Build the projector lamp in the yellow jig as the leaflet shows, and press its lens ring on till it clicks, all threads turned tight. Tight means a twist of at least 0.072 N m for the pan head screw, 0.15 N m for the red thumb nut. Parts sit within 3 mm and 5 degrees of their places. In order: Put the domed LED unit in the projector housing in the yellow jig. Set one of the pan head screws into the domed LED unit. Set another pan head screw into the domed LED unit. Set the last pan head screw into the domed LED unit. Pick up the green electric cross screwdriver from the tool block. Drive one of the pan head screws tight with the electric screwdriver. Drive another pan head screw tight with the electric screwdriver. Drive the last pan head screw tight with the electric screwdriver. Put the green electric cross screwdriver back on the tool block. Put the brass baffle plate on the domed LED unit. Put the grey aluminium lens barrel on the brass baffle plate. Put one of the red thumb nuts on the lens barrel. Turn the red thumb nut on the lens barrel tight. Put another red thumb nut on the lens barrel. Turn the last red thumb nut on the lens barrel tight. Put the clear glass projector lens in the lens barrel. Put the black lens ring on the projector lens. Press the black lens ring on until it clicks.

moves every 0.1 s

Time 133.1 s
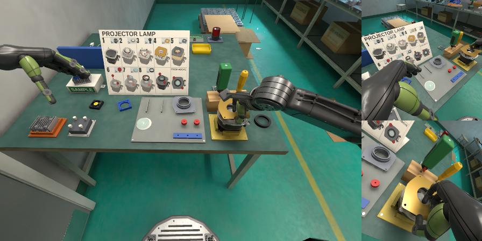C551 R551608344499600499506501600016t518525607i517567608m506544564r490542557l478541552e617569281 L425566334554582480465500406096t515512623i521394624m504394625r487393622l472396602e370564258 E499551

hold
hold
hold
R501499499
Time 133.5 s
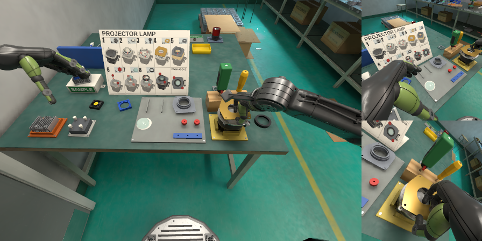C551 R552609344499600499506501600016t518525607i517567608m506544564r490542557l478541552e617569280 L425566334554582480465500406096t515512623i521394624m504394625r487393622l472396602e370564258 E499551

R501500499501500502500
R501503499501499505500
R502505499501498507500
R502505499502498508500t498502498
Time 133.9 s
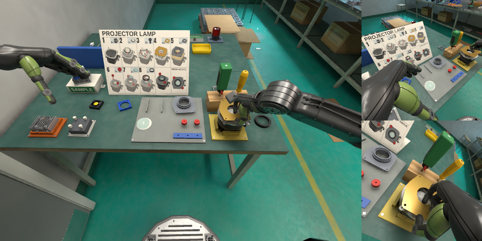C551 R552611344492600500504500600016t518525607i517567608m506544564r490542557l478541552e619569277 L425566334554582480465500406096t515512623i521394624m504394625r487393622l472396602e370564258 E499551

R501503499502499507500
hold
hold
hold
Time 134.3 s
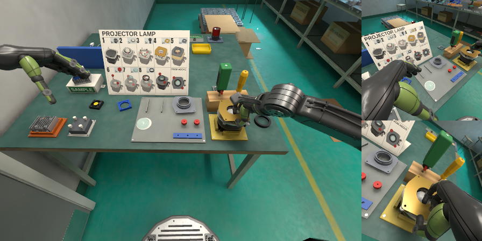C551 R552611344487599502503499600016t516525607i517567609m506544564r490542557l478541552e621570275 L425566334554582480465500406096t515512623i521394624m504394625r487393622l472396602e370564258 E499551

R501499499
hold
R501499499501501501500
R500500499502503501500
R500501499
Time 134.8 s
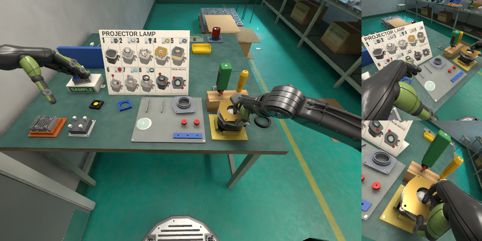C551 R552612344486599503506497600016t516525607i517567609m506544564r490542557l478541552e621570274 L425566334554582480465500406096t515512623i521394624m504394625r487393622l472396602e370564258 E499551

R500501499
R500501499
R500501499
R501500499
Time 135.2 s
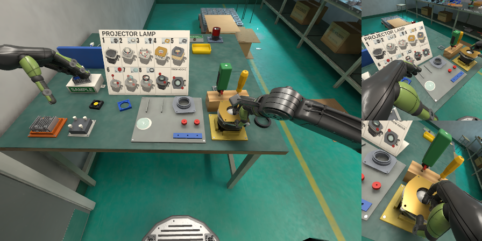C551 R552612344486599503506497600016t516525607i517567609m506544564r490542557l478541552e621571274 L425566334554582480465500406096t515512623i521394624m504394625r487393622l472396602e370564258 E499551

R501500499500499500500
R501500499
R501500499500501500500
R501500499500502501500
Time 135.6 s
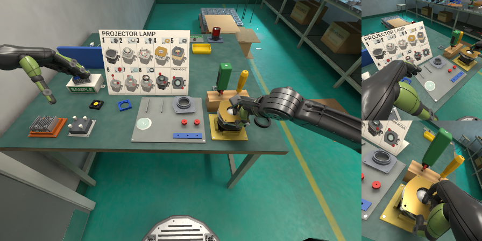C551 R552613344486599503506498600016t516525607i517567609m506544564r490542557l478541552e621571274 L425566334554582480465500406096t515512623i521394624m504394625r487393622l472396602e370564258 E499551

R500500499
hold
hold
R500500499501499499500
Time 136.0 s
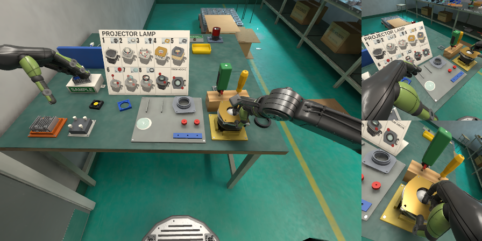C551 R552613344486599503507498600016t516525607i517567609m506544564r490542557l478541552e621571274 L425566334554582480465500406096t515512623i521394624m504394625r487393622l472396602e370564258 E499551

hold
R500500499500500500500
R501499499
hold
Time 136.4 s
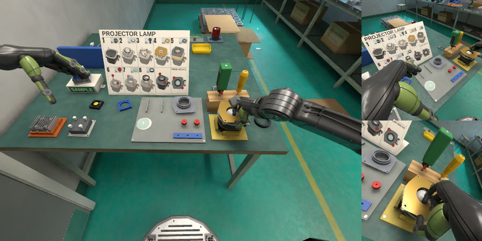C551 R552613344486599503506497600016t516525607i517567609m506544564r490542557l478541552e621571274 L425566334554582480465500406096t515512623i521394624m504394625r487393622l472396602e370564258 E499551

hold
R500498498t500502499i501495498
Rt500501500i500498499
R501496498t500499500i500501500
R501494498t500496501i499508501m500499503r500500502l500500502
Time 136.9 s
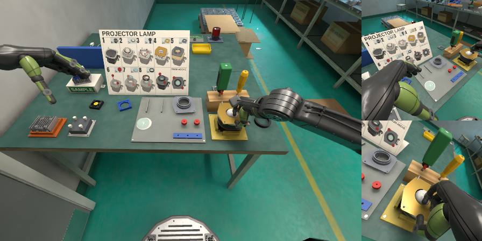C551 R552613344486599504506497600014t516526606i518565608m506544564r490542557l478541552e621571274 L425566334554582480465500406096t515512623i521394624m504394625r487393622l472396602e370564258 E499551

R501491498t500496500i499507500m500500506r500499504l500500503
R500487499t500498500m500500506l500499503
R500483499m500500506
R500482499r500500502l500500502
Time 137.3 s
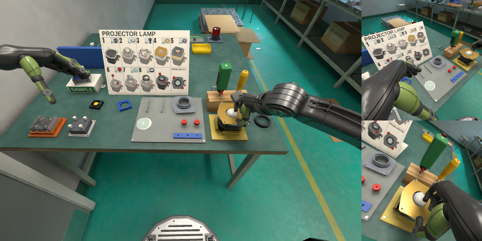C551 R552608343486599504506497600021t516522607i517572608m506544571r490541561l478540555e621569274 L425566334554582480465500406096t515512623i521394624m504394625r487393622l472396602e370564258 E499551

R500488499m500500503l500500502
R501495499r500500502
Rr499500502l500500502
hold
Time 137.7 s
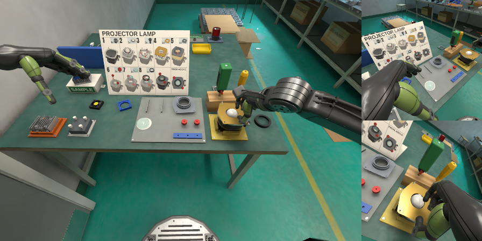C551 R552605343486599504506497600021t516522607i517572608m506544574r490541564l478540558e621568275 L425566334554582480465500406096t515512623i521394624m504394625r487393622l472396602e370564258 E499551

R500499499r500500502
hold
R499496500t499490505i499511507r500499501l501499501
R497490500t499486513i498520517r500499501
R488489503500499502500t499479516i499519516
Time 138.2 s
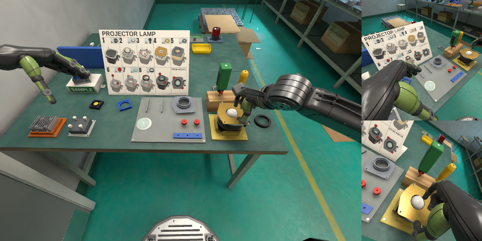C551 R551603344486599503506497600040t516511616i515588621m506544574r490540566l479539559e621568276 L425566334554582480465500406096t515512623i521394624m504394625r487393622l472396602e370564258 E499551

R476493508500498505500t501483512e487503518
R464497513500498507500t500491505i500505502e482506524
R457499515500498509500t499496501i500503500
R454500516500498509500t499499500
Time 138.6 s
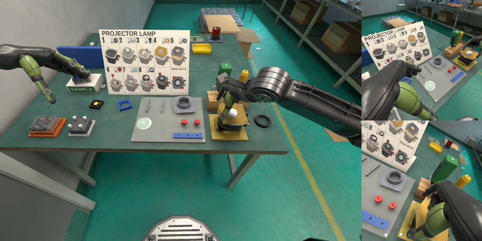C551 R534601350475597502503498600057t515498624i515596625m506544574r490540566l479539559e613570285 L425565334554582480465500406096t515512623i521394624m504394625r487393622l472396602e371564258 E499551

R454500515500498509500
R455501517500498509500
R458504521500498510500
R465510527500498509500
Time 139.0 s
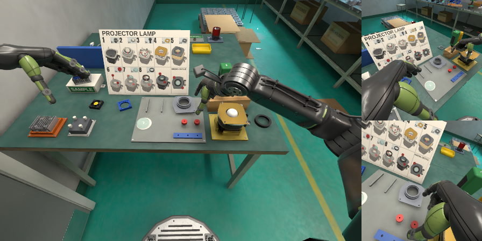C551 R515603358462593500500499600058t515498624i515596625m506544574r490540566l479539559e600576295 L426565333554582480465500406096t515512623i521394624m504394625r487393622l472396602e371564258 E499551

R475517534500498508500e475510513
R483523539500498508500e478509510
R490525541500498508500
R493525539501499507500
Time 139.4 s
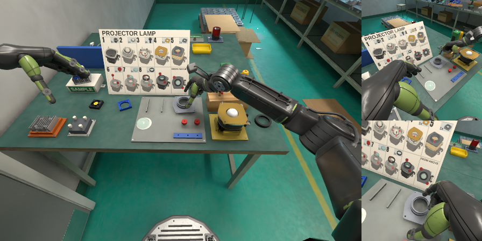C551 R507612375452588498496500600058t515498624i515596625m506544574r490540566l479539559e590580300 L426565333554582480465500406096t515512623i521394624m504394625r487393622l472396602e371564258 E499551

R495523536501499506500
R497520527501499505500
R499517515
R501512505
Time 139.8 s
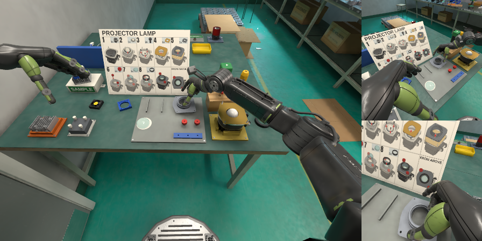C551 R505621385448585498495499600058t515498624i515596625m506544574r490540566l479539559e581583302 L426565333554582480465500406096t515512623i521394624m504394625r487393622l472396602e371564258 E499551

R502505501
R502500499500500500500
hold
hold
R503505500
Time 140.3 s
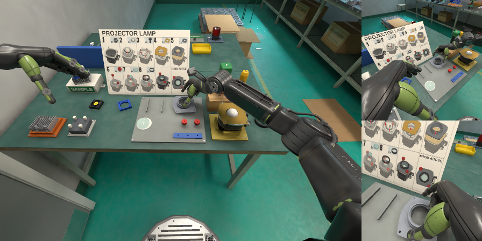C551 R505622385448585498495499600058t515498624i515596625m506544574r490540566l479539559e581584302 L426565333554582480465500406096t515512623i521394624m504394625r487393622l472396602e371564258 E499551

R504511500501500500500
R504515500
R502514499
R501511499
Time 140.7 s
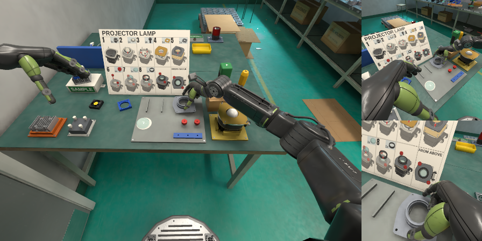C551 R506628386448585499495499600058t515498624i515596625m506544574r490540566l479539559e580586301 L426565333554582480465500406096t515512623i521394624m504394625r487393622l472396602e371564258 E499551

R501507499
hold
R501500499
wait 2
R501499499t500506500i500494500
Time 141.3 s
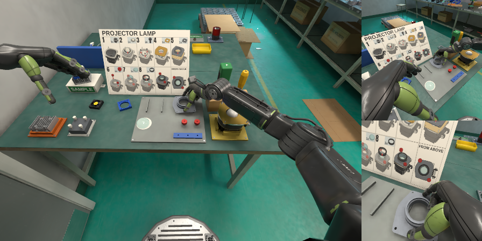C551 R506630386448585499495499600058t515498624i515596625m506544574r490540566l479539559e580587301 L426565333554582480465500406096t515512623i521394624m504394625r487393622l472396602e371564258 E499551

hold
Rt500505499i500494499
Rt500505495i500494494
Rt500505493i500495493
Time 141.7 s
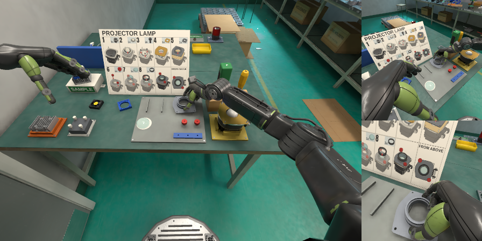C551 R506630386448585499495499600045t515505622i515587622m506544574r490540566l479539559e580587301 L426565333554582480465500406096t515512623i521394624m504394625r487393622l472396602e371564258 E499551

Ri500497495
Rt500504503i500497503
Rt500504506i500495505m500500498r500500498l500500498
Ri500495503m500500497r500500497
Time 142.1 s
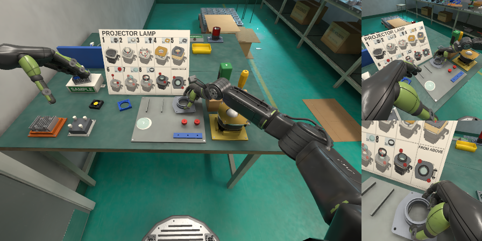C551 R506629386448585499495498600043t515507623i515586623m506544573r490540565l479539558e580587301 L426565333554582480465500406096t515512623i521394624m504394625r487393622l472396602e371564258 E499551

Rt500507496i501492495m500500497l501500497
R500498499m500500497r500500497
R500491498t499507495i500495496m500500497l500501498
R502481493500501500500r500501498
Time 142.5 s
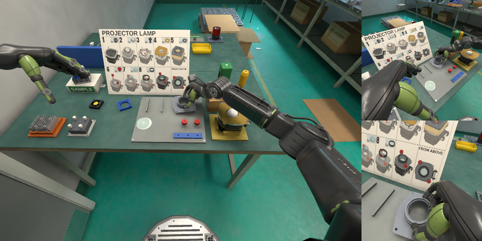C551 R506627385448585499495499600038t515511619i515584618m506544569r490540562l479540556e580587301 L426565333554582480465500406096t515512623i521394624m504394625r487393622l472396602e371564258 E499551

R507473483t500505499i501494499m500500498r500501498l500501499e520491496
R510468472501501500500t500505499i501492499m500500498l500501498e527491492
R511467465501501501500t501506499i501491499m500500498r500501498e530493488
R512467461500501501500t501509499i501491499m500500498r500501498l500501498e529493487
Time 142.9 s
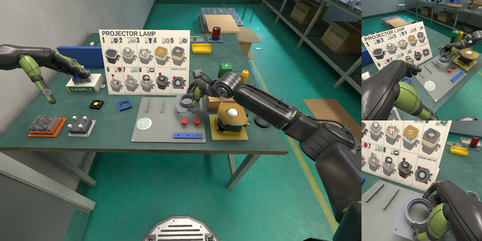C551 R510615373447585501497498600039t515510618i515583618m506544567r490542559l478541554e591584297 L426565333554582480465500406096t515512623i521394624m504394625r487393622l472396602e371564258 E499551

R514469461499501500500e529491486
R521472464499502500500t501511499i501490499m500501498r500501498l500501498e530489484
R532477469
R542485477499501500500
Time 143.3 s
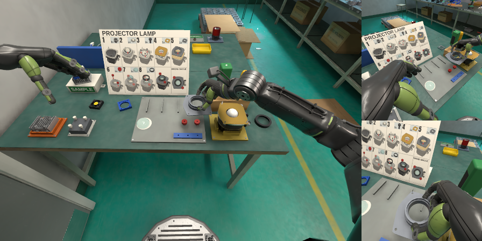C551 R520604359448585502500498600038t515510618i515583618m506545565r490543557l478542552e604580290 L426566333554582480465500406096t515512623i521394624m504394625r487393622l472396602e371564258 E499551

R548492485499502501500m500500498r499501498
R550498491499502501500
R551499493
R547499493500501500500
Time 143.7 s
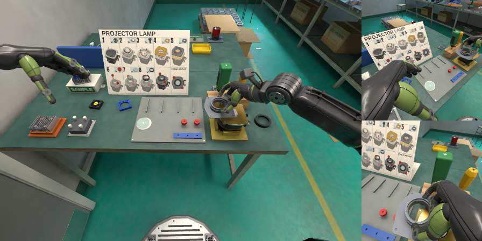C551 R541603356447585503503499600038t515511618i515583618m506545563r490543556l478542551e618575277 L425565334554582480465500406096t515512623i521394624m504394625r487393622l472396602e370564258 E499551

R541498494500502500500
R531501495
R519504497
R510505498499500500500
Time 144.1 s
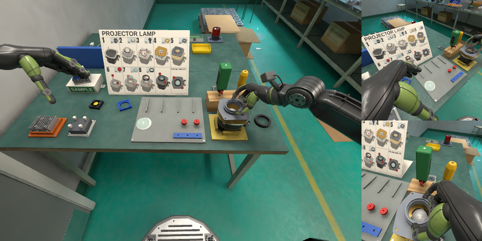C551 R552605354447585503504499600038t515511618i515583618m506545563r490543556l478542551e624571268 L425565334554582480465500406096t515512623i521394624m504394625r487393622l472396602e370564258 E499551

hold
hold
hold
hold
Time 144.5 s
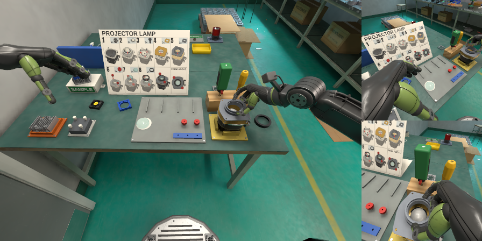C551 R553605354447585503505500600038t515511618i515583618m506545563r490543556l478542551e624571267 L425565334554582480465500406096t515512623i521394624m504394625r487393622l472396602e370564258 E499551

R500499499
R499499499
R499500499
hold
